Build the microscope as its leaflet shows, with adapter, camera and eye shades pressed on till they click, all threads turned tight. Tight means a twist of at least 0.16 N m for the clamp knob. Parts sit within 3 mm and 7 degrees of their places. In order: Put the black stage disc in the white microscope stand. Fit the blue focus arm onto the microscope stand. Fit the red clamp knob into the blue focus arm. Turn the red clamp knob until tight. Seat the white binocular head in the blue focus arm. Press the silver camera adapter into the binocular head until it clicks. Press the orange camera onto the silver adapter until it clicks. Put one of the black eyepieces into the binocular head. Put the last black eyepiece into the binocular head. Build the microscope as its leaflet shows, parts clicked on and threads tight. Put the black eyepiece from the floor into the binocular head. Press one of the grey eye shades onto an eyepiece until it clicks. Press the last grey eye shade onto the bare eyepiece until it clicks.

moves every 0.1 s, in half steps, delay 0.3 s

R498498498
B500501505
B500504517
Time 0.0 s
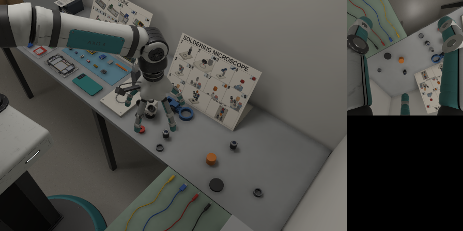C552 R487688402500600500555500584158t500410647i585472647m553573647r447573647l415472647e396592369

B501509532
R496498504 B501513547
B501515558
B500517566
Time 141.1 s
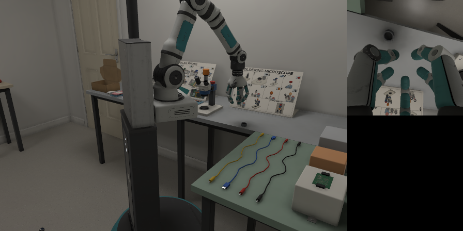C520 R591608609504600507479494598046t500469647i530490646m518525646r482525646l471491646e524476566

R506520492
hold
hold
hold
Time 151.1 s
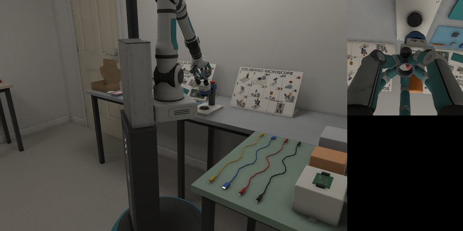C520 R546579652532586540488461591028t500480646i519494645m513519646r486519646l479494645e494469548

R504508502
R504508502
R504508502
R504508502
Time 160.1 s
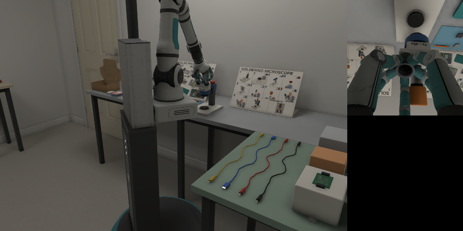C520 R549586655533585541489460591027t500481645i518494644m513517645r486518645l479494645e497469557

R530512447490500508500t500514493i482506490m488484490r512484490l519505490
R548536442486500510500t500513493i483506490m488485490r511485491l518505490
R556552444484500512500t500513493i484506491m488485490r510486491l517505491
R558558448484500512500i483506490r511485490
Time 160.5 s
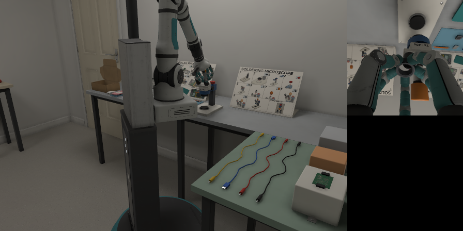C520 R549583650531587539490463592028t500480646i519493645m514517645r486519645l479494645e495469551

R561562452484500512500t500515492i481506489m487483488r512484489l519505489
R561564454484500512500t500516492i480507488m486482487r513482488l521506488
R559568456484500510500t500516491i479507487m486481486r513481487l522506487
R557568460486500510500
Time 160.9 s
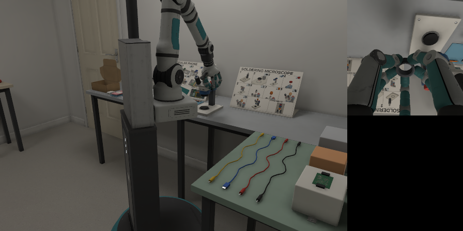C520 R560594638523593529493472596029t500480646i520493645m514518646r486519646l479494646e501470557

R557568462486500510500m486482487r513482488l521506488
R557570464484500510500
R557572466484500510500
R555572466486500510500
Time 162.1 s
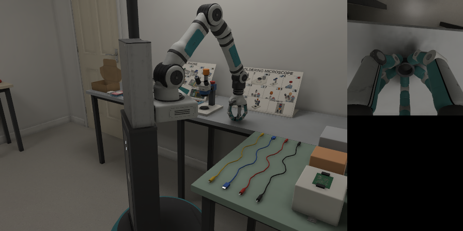C520 R592638617499600501496499600029t500479646i520493645m514518646r485519646l478493646e543493582

hold
hold
hold
R498498498
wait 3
R498502498
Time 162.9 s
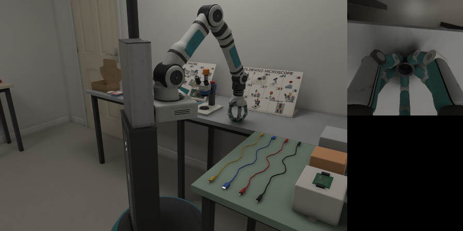C520 R592638617500600501496499600029t500479647i520493646m514518646r485519646l478493646e544493582

R498508498
R500510498
R500510498
R498498498t500513493i483505490m490485490r510486491l517506490
Rt500514493i482506490m489484490r511485491l518506490
hold
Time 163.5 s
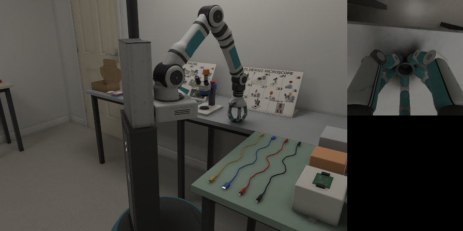C520 R592640617500600501496499600029t500479647i520493646m514518646r485519646l478493646e544494583

R500498498
hold
hold
Rt500510495i487504493m492489493r508489493l513504493
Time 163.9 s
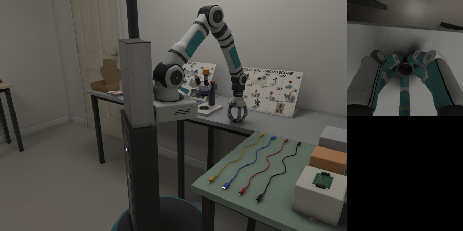C520 R592640617500600501496499600029t500479646i520493645m514518646r486519646l478494646e544494583

Rt500503498i496501498m498497498r502497498l504501498
Rt500499500i501500500m500501500r500501500l499500500
hold
Rt500499500m500500499r499500500
Ri500500499r499500500l499500500
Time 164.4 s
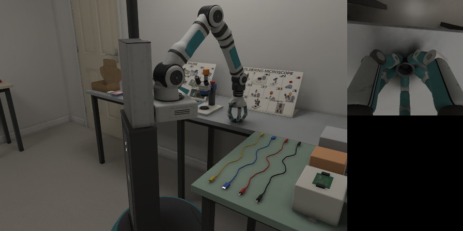C520 R592639617500600501496499600030t500479646i520493646m515519646r485519646l478493646e544494582

Rt500497500i503499500m502502500r498502500l497499500
Rt500491500i508497500m504506500r496506500l493497500
Rt500489500i511496501m506509501r494509500l490496500
Rt500488500i512496501m507510501r494510501l489496501
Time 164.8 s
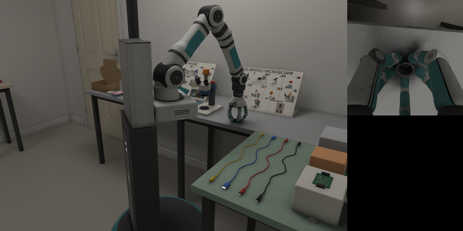C520 R592639617500600501496499600033t500477647i522493646m515520646r484521646l476493646e544494582

Rt500489500i512497501m507510501r493510501l489496501
Rt500489500i511497500m507510500r493510500l489496500
Rt500489500i511497500m507510500r493510500l487495500
Rt500489500i511496500m507510500r493510500l485495500
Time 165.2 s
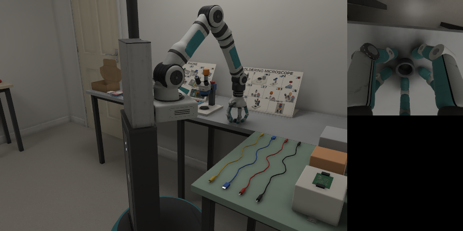C520 R592640617500600501496499600053t500466647i532489646m521528647r479528646l467490646e544494583

Rt500489500i511496500m506509500r493510500l487496500
Rt500490500i510496500m506508500r494509500l486496500
Ri507498500m503505500r497505500l489497499
Rr499502500l492497499
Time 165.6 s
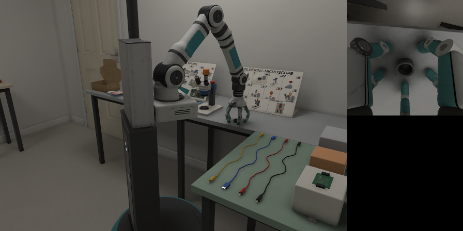C520 R592640617500600501496499600082t500452647i545486647m529539647r471540647l454485647e544494583

Rr500499500l499499500
Rr500499500l504501501
Rl505502501
hold
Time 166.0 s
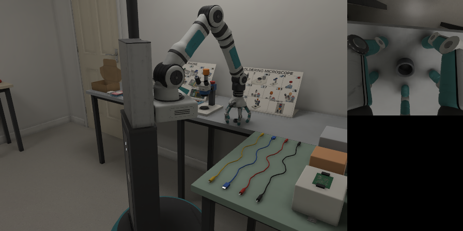C520 R592640617500600501496499600100t500442647i554482647m534547647r466548647l439480646e544494583

R498494498l503501500
R498478498l503501500
R498460492498498500500l502501500
R491446476494490504500l501500500
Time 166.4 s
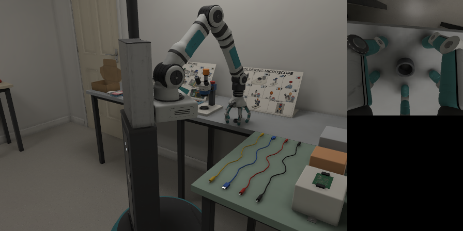C520 R592639617500600501496499600100t500442647i555482647m534547647r465547647l443481647e544494582

R487438458490482506500
R480440443486476510500
R478446433484474512500
R478450431484472514500l499500500
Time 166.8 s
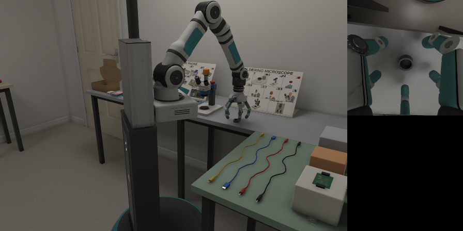C520 R591630614498600498490502600100t500442647i555482647m534547647r465547647l445482647e540489580

R476454431482472515500
R476456433483472517500
R476456433485472518500
R476458431487472518500
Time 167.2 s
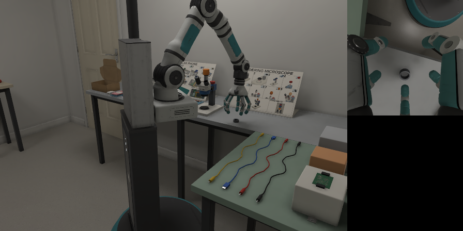C520 R586619599490599486470511595100t500442647i555482647m534547647r465547647l445482647e534483573

R476458431487472518500
R476458431487474518500
R478460437487476518500
R482468451491480516500
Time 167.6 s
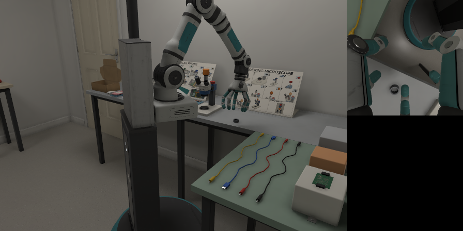C520 R582611586483595474452515586100t500442647i555482647m534547647r465547647l445482647e529479567

R489480466494488512500
R493490482496494506500
hold
hold
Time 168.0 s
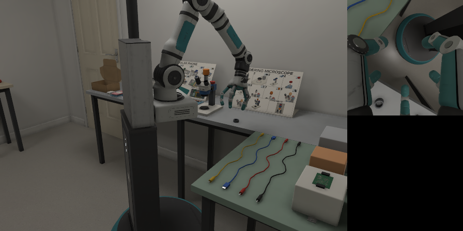C520 R577602572476589462434514574100t500442647i555482647m534547647r465547647l445482647e525476563

hold
hold
R496514498494506494500
R490532498488514486500
R486546500483518483500
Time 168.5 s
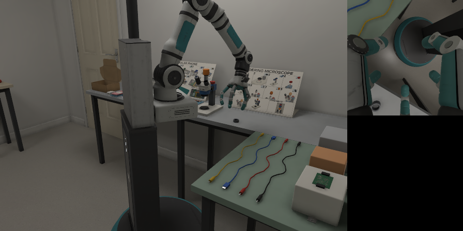C520 R576601571475588460432514572100t500442647i555482647m534547647r465547647l445482647e525476563

R486552498481520481500
R486554498481522479500
R486554500483522477500
R484554501483522475500
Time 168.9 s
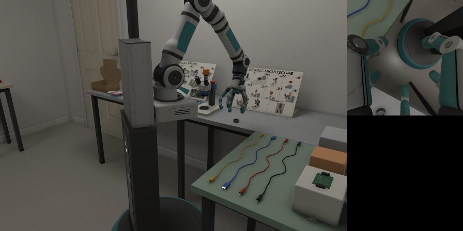C520 R575607571479587455441525576100t500442647i555482647m534547647r465547647l445482647e528478566

R484554499481520475500
R484554499483520475500
R486552498485520476500
R488544498487516478500
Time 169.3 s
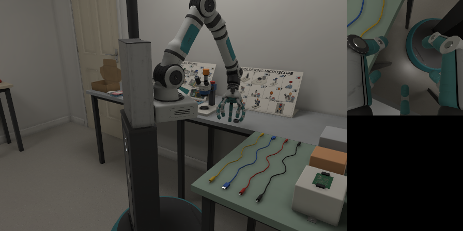C520 R572620571485583446460545580100t500442647i555482647m534547647r465547647l445482647e534483574

R490534498489512482500
R494518498496508490500
R498504498
hold
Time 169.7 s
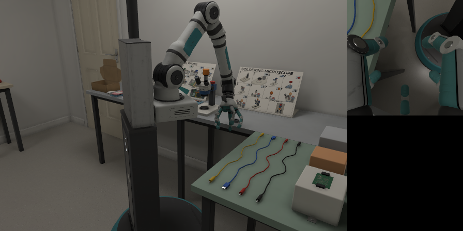C520 R570631571491578437480560577100t500442647i555482647m534547647r465547647l445482647e540491583

hold
R498486512
R495472526
R481464543502504500500
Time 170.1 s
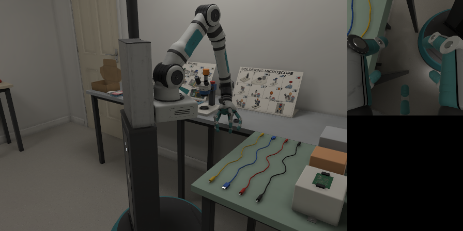C520 R569633571492577436486563577100t500442647i555482647m534547647r465547647l445482647e541492585

R464462557506508502500
R444464572508510504500
R426472580510514504500
R415478585512516504500
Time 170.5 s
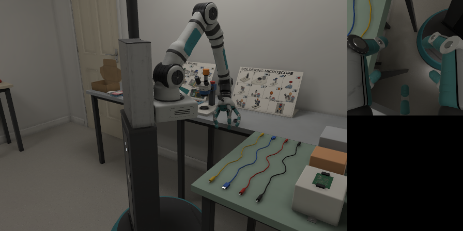C520 R567629577492577437487562577100t500442647i555482647m534547647r465547647l445482647e537490585

R409484583512518504500
R407486581512518506500
R407486581512518506500
R407486581512518506500
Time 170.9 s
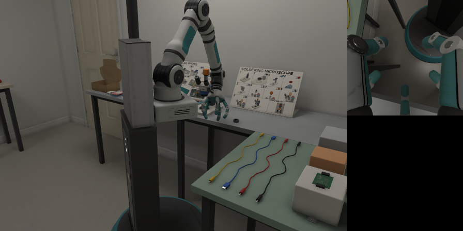C520 R552623594485581443493556582100t500442647i555482647m534547647r465547647l445482647e527486587

R406488579510518508500
R406488579510520510500
R404488579512522510500
R398488571512524510500
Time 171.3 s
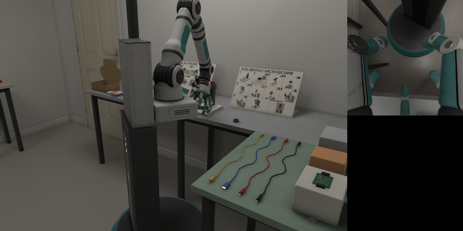C520 R531620613476585453502549587100t500442647i555482647m534547647r465547647l445482647e518484590

R394488561512528512500
R390490552514534516500
R385494542517538521500
R381496530515540526500
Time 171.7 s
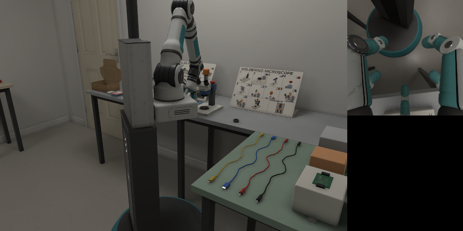C520 R510617630464586463513543589100t500442647i555482647m534547647r465547647l445482647e510483593

R383498520513542528500
R392498509511540528500
R408500503509536528500
R434500500507528522500
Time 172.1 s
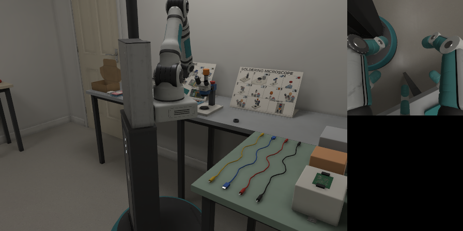C520 R484616640446582484531537587100t500442647i555482647m534547647r465547647l445482647e504482592

R458502499504518514500
R480500499502508508500
hold
hold
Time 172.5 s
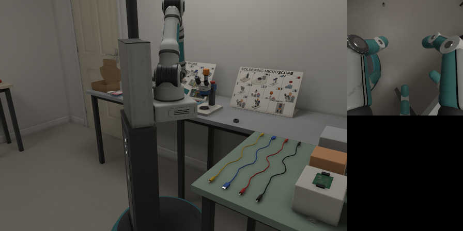C520 R465616643431572503545539581100t500442647i555482647m534547647r465547647l445482647e500481592

hold
R518498499496508502500t500498500i502499500m501502500r499502500l498499500
R542496501492516502500t500495500i506498500m503504500r497504500l495498500
R574494502488526504500t500492500i509497500m505507500r495507500l492497500
